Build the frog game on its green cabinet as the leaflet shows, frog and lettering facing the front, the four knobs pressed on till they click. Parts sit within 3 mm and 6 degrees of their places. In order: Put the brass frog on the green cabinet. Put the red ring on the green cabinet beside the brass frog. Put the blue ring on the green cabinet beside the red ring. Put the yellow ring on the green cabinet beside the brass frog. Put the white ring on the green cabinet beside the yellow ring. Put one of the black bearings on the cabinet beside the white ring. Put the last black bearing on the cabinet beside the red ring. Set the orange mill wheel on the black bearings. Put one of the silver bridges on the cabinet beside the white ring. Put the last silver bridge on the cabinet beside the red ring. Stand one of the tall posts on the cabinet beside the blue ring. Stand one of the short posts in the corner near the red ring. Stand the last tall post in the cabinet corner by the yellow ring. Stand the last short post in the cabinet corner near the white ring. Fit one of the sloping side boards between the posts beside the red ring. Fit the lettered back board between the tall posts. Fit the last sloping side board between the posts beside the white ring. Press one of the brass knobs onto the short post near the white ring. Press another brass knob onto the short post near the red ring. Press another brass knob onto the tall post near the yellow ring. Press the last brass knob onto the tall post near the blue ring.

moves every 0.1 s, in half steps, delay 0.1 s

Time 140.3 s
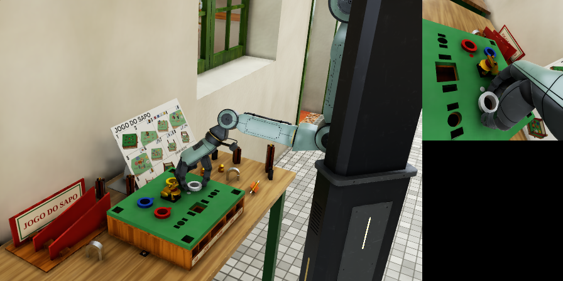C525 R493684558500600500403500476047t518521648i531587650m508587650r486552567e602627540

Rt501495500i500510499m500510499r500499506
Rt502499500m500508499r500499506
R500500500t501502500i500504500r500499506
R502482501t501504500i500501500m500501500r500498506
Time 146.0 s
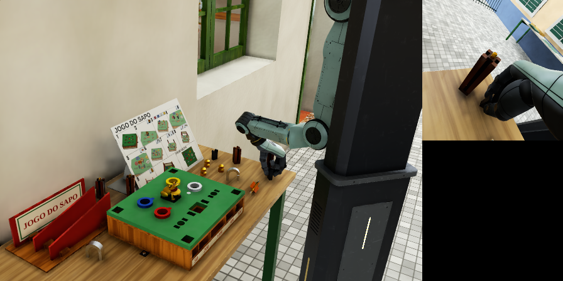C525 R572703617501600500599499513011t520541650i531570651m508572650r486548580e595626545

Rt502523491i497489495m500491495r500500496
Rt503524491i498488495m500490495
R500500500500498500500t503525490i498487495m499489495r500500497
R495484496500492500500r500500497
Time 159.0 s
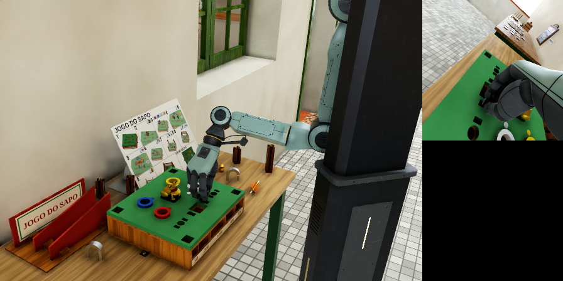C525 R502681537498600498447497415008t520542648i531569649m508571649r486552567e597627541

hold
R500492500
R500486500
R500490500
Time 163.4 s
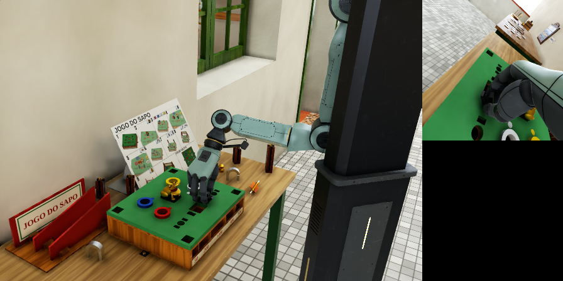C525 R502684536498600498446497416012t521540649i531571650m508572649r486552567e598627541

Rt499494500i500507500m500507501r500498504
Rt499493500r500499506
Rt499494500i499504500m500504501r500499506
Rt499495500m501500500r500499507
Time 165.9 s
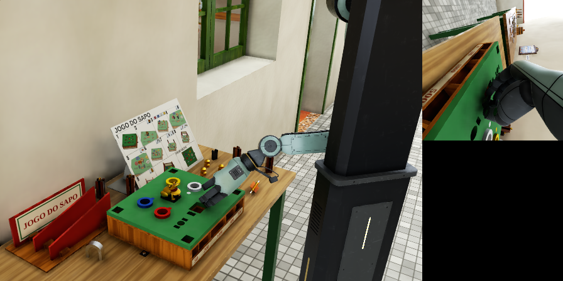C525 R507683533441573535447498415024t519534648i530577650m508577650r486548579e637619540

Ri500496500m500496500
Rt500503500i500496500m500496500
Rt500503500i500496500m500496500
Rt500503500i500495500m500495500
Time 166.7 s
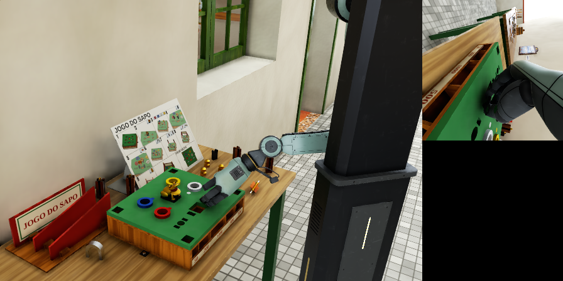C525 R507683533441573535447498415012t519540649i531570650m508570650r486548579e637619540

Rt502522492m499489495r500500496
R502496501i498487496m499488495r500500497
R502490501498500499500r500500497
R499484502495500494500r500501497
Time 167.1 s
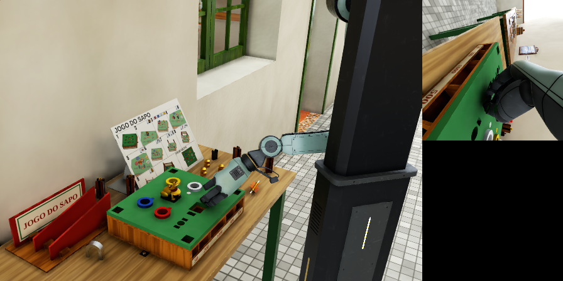C525 R507683533442573535447498415009t520543648i531571650m508570650r486548574e637619540

R498484503491500486500r500501497
R492486504488502476500
R489488505484502471500r500501497
R487488508482500470500
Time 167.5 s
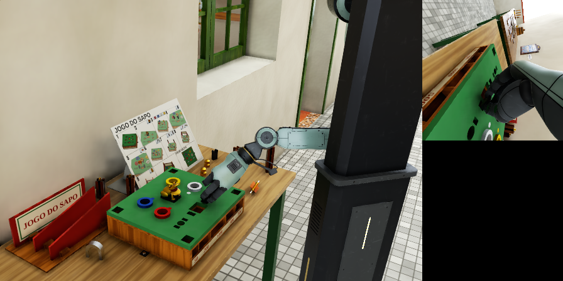C525 R507680533450581530447498415008t520542648i531569650m508570650r486549571e633621538

R489492509482500467500
R490494507482500467500r500501498
R488496506482500467500
R485498507480500466500
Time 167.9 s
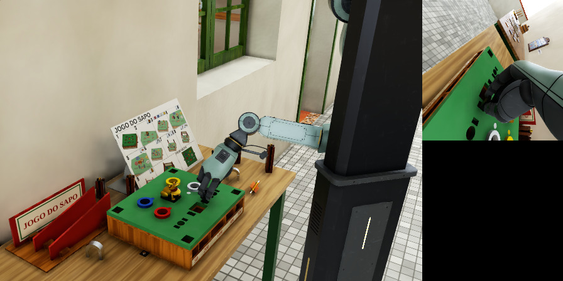C525 R506678534471594517447499415008t520542648i531569650m508570650r486550568e619625537

R484500508479500468500
R487502508481502469500
R487502508483502468500
R491502506488500476500
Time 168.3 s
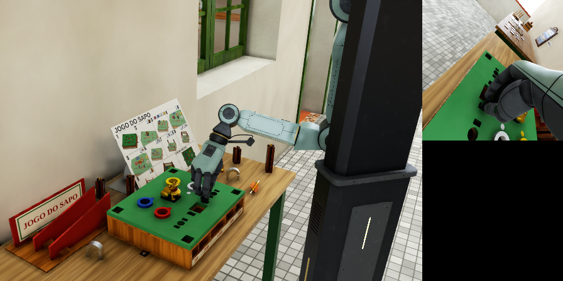C525 R504678535495600502446499416008t520542648i531569650m508570650r486551567e602627540

R495504504492500484500
R497504500
R498500499498500499500
R500500500
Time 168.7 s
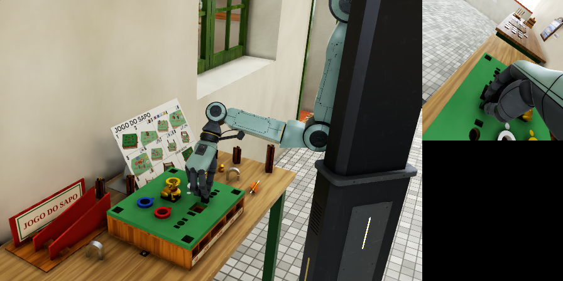C525 R503678536508600495446501416008t520542648i531569650m508570650r486551567e593626543

hold
hold
R499504502493500503500
R500504503489500505500
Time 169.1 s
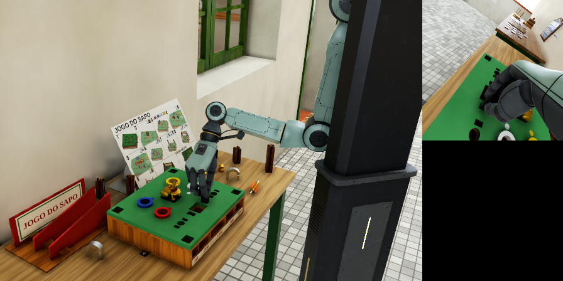C525 R503678536508600495446500416008t520542648i531569650m508570650r486551567e592626543

R500506503492500504500
R502510501
R500514500
R500514500
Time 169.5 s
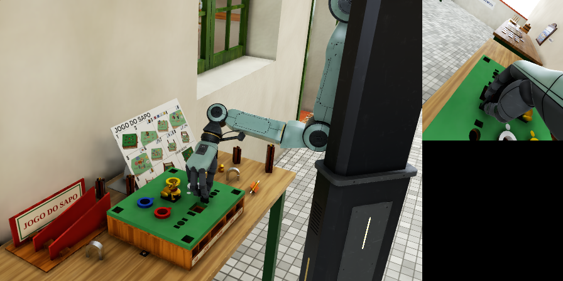C525 R503679536505599489446494416008t520542648i531569650m508570650r486551567e593626543

R500512500
R500512500
R500514500
R500512500
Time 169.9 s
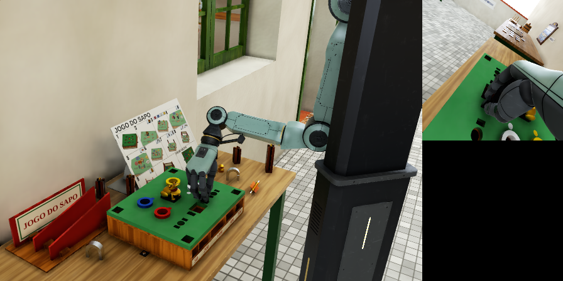C525 R503682536505599490446494416008t520542648i531569650m508570650r486551567e593626543

hold
R500508500
hold
hold
R500510500t501515495i498492497m499492496
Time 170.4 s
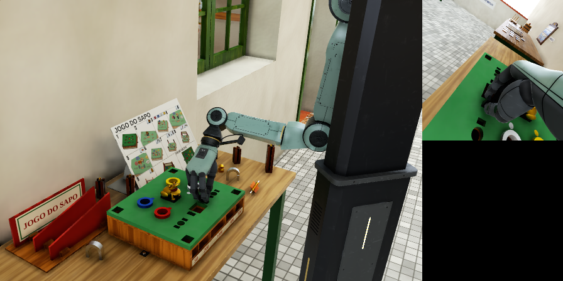C525 R503682536505599490446494416008t520542648i531569650m508570649r486551567e593626543

Rt500504499i499498499m500498499
Rt500499500i500501500m500501500
hold
R500508500i500501500m500501500
Rt500499500i500501500m500501500
Rt500497500i500503500m500503500
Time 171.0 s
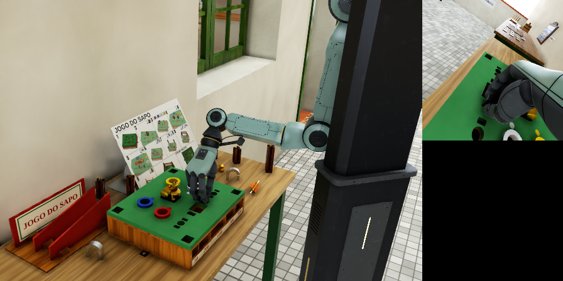C525 R502683536505599490446494416012t520540648i531571650m508571650r486551567e593626543

Rt500494500i500507500m500506500r500499504
Rt500494500i500506500r500497507
Rt500497500r500497508
R500492500t500498500i500502500m500502500r500499507
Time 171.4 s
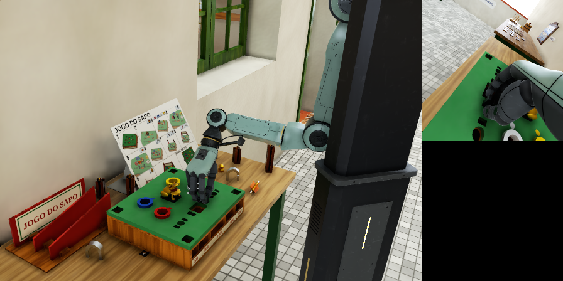C525 R503683536505599490446494416023t519535648i531577650m508576650r486550571e593626543

R500470500t500496500i500505500m500505500r500500505
R502456514500508500500t500493500i500508500m500508500r500500504
R504454540500518500500t500490500i500510500m500511500
R507466569500530500500i500508500r500500501
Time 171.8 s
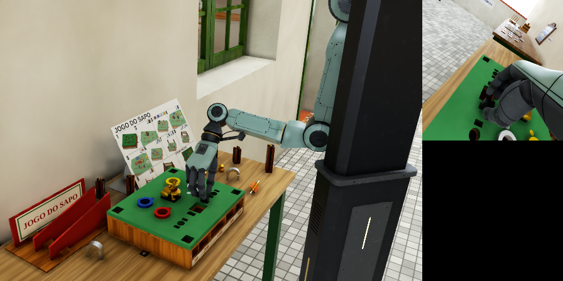C525 R503677537505599490444494417032t519531648i531582650m508582650r486548578e593626543

R510482596503540500500
R512492610503546500500t500498501
R510498613503548500500
R510500613504548501500
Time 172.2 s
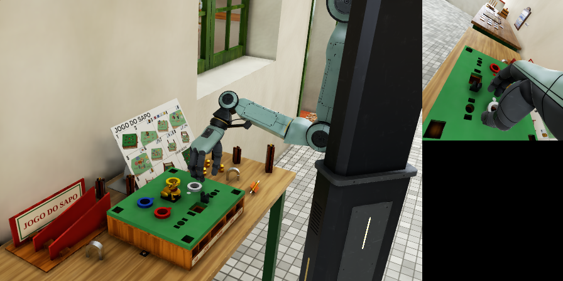C525 R504672553502599489426494432047t519524648i531590650m508590650r486548579e597627542

R510502613506548499500
R511504611506548499500
R510504613506548499500
R511502614505548496500
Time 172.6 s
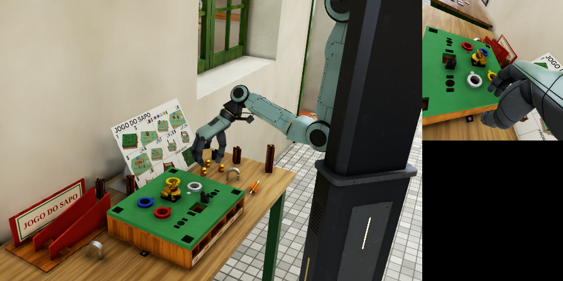C525 R507671581498600491405495468048t519523649i531590650m508590650r486548579e597627542

R510502613505548496500
R510504613506548499500
R510504613506548499500
R510504613505548496500
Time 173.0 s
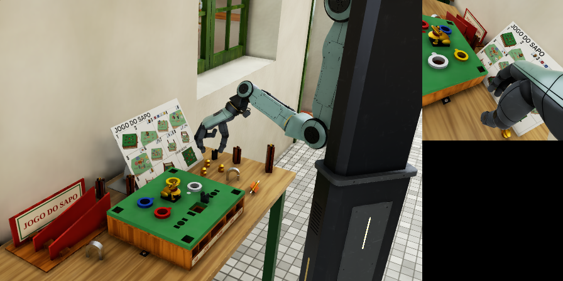C525 R509671603497600494400497499048t519523649i531590650m508590650r486548579e594626546

R509504615505548496500
R509508615504548498500
R508514612504548498500
R509524610505548496500
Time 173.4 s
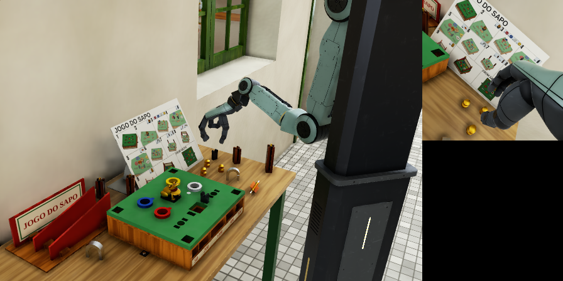C525 R512672631497600497408499539048t519523649i531590650m508590650r486548579e590625554

R509536607505548496500
R506546591504544498500
R503554561504536498500
R503552534504526498500
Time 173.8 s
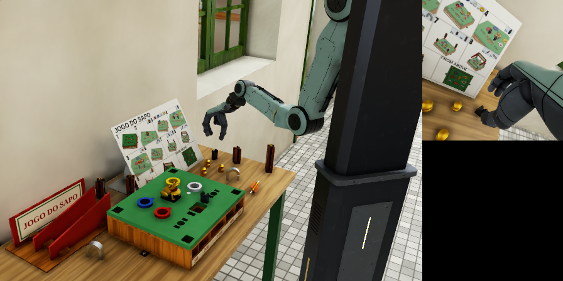C525 R514679654499600498427500569048t519523649i531590650m508590650r486548579e585623564

R499542514504516498500
R498528503503508500500
hold
hold
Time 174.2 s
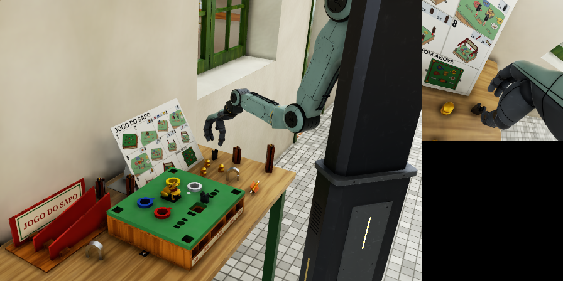C525 R514688658500600500437500578048t519523649i531590650m508590650r486548579e583622566

hold
R500516500t500505500i500497500m500497500
R500530500t500506500i500495500m500495500
R502544501501498498500t500506500
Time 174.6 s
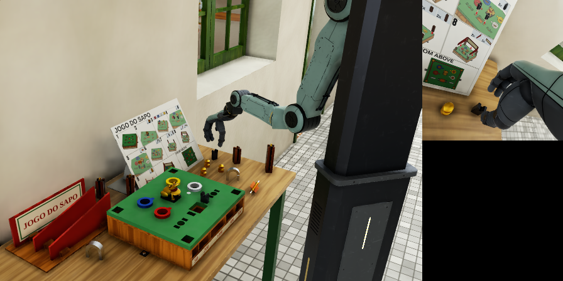C525 R514689658500600500438500578047t519524649i531589650m508589650r486548579e583622566

R502552501t500506500i500495500m500495500
R501548498500498500500t500505500i500495500m500495500
R501538498t500505500i500495500m500495500
R500528500t500505500i500495500m500495500
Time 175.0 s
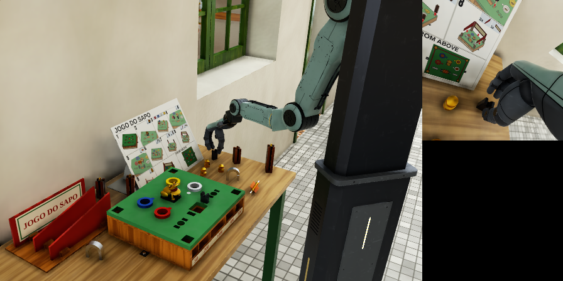C525 R514699658500600500436500577032t519531649i531583650m508583650r486548579e582621568

R500518500t500505500i500495500m500495500
R500510500t500505500i500495500m500495500
Rt500505500i500495500m500495500
Rt500505500i500495500m500495500
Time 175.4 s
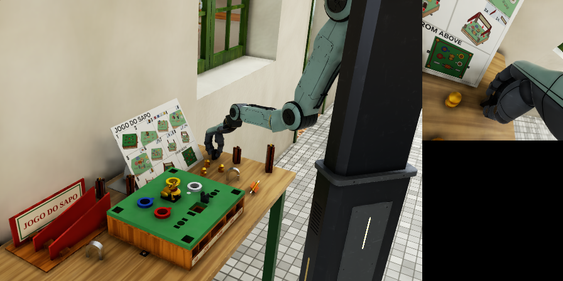C525 R514703658500600500436500577021t520537649i531577650m508577650r486548579e581621569

Rt500505500i500495500m500495500
Rt500505500i500495500m500495500
Rt500502499m500499500
Rt501511496i499496498m500496498r500500499
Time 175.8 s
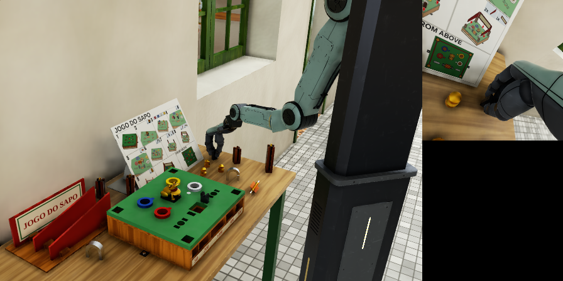C525 R514703658500600500436500577012t520541650i531572650m508572650r486548579e581621569

Rt502520493i498492497m499492496r500500497
Rt503526490i498490496m499489494r500500496
Ri498489496
R499498502t502525491i498487496m499488495r500500497
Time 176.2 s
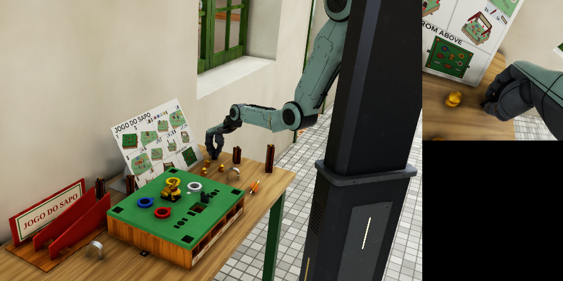C525 R514703658500600500436500577009t520543648i531571650m508571650r486548577e581621569

R499482502t502524491r500500497
R500460500r500501497
R500436500r500501497
R500418500i497488495m500488494r500501497
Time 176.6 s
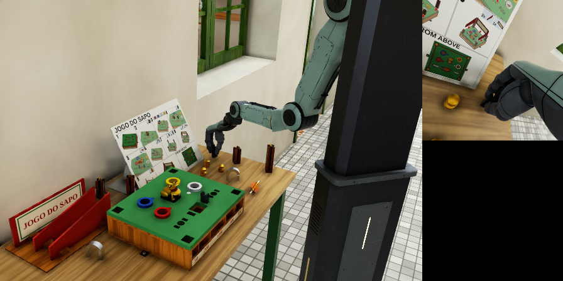C525 R514699658500600500436500577008t520544648i531571650m507571650r486548573e582621567

R500402500
R500394500r500501497
R500406500
R500428500
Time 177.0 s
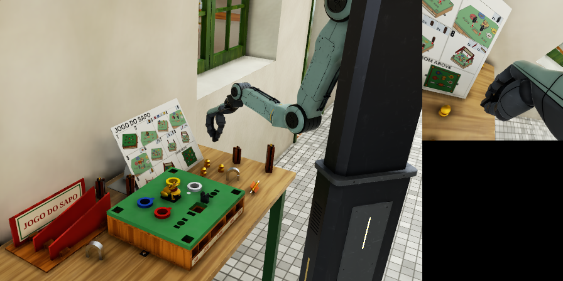C525 R514677658500600501436499577008t520544648i530571650m508571650r486550570e583622565

R500450500r500502499
R499468502
R499484502
hold
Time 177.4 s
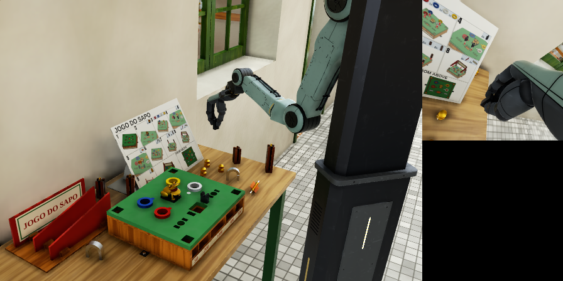C525 R514665658500600500436500577008t520544648i530571650m508571650r486552568e583622566

hold
hold
B498500503
B491500511
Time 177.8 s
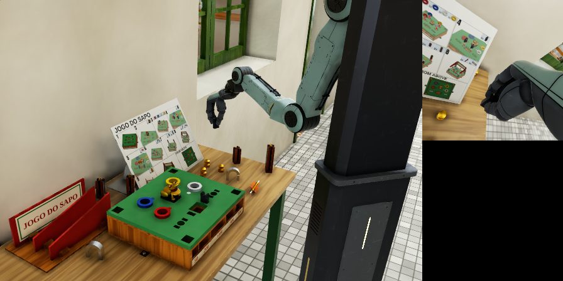C525 R514664658500600500436500577008t520544648i530571650m508571650r486552568e583622566

B480500523
B470499536
R500496490 B463498546
B457498552
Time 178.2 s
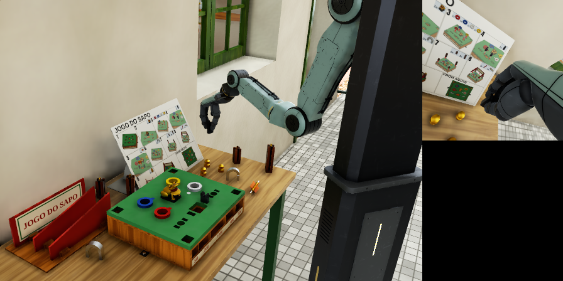C525 R506665641500600500430500571008t520544648i530571650m508571650r486552568e582622557

R500500497 B453498555
R500502500 B451497558
B451497559
B453498554
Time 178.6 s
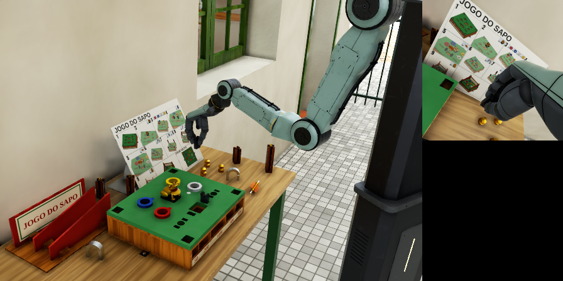C525 R493664601500600500419500558008t520544648i530571650m508571650r486552568e583622534

B458498549
B465498543
B473499532
R500504507 B483499518
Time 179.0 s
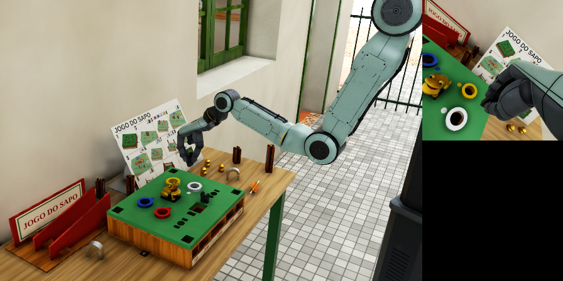C525 R489664567500600501411500546008t520544648i530571650m508571650r486552568e588622512

R500504507 B493500508
R500504507
hold
hold
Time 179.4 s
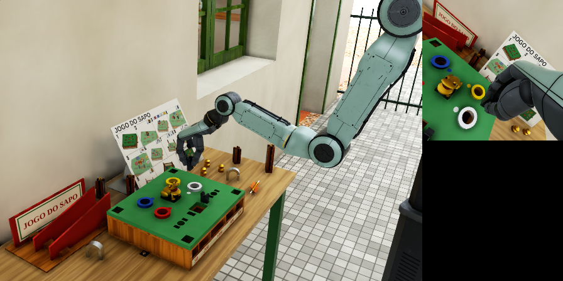C525 R489664563500600500410500544008t520544648i530571650m508571650r486552568e590622508

hold
hold
R502492487500488500500
R501486477500476500500
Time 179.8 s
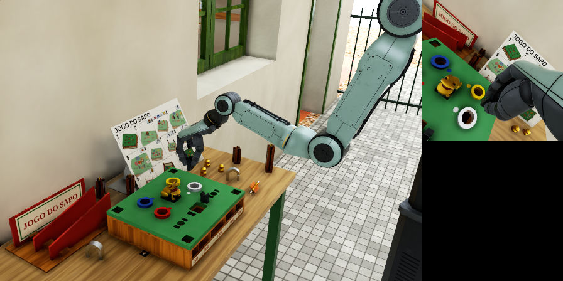C525 R489664562500600500409500542008t520544648i530571650m508571650r486552568e590622508

R502486460500464500500
R505490440500452500500
R506494425498444501500
R506498418498438501500t501524491
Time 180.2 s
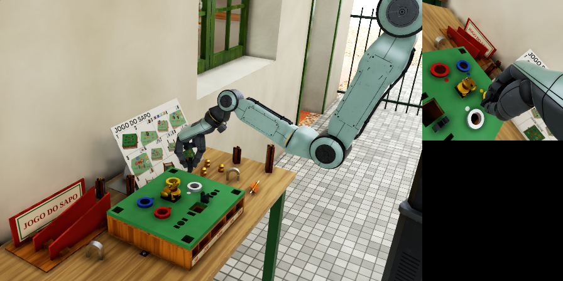C525 R490661552500600501401500513008t520544648i530571650m508571650r486552568e591622507

R507502415498436501500
R505506416498436501500
R506514418498434501500
R506524421497434499500
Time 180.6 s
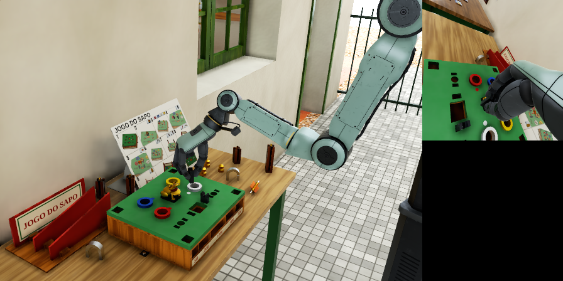C525 R491661534498600501406499465008t519544648i530571650m508571650r486552568e591623506

R505540428497436499500
R503554441497438499500
R502558462496446500500
R502554483496458500500
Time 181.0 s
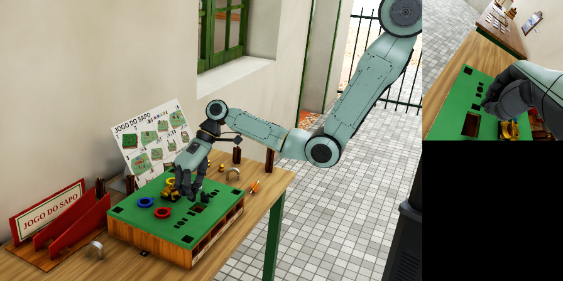C525 R492670519498600499433498425008t519544648i530571650m508571650r486552568e587621506

R502544495497474499500
R501532497500490500500
R502518499
R502506499500500500500
